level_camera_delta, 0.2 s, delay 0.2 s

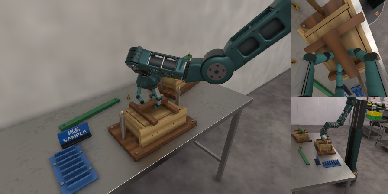R 19 430 686, 11 99 3, -39 7 -92, 36, tips 0 -23 150, 29 17 153, -19 11 150. Base. Camera 573, -1 51 86, 100 2 0

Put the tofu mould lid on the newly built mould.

R500502500500500500485t500500499i487492494m502499498 B500500500
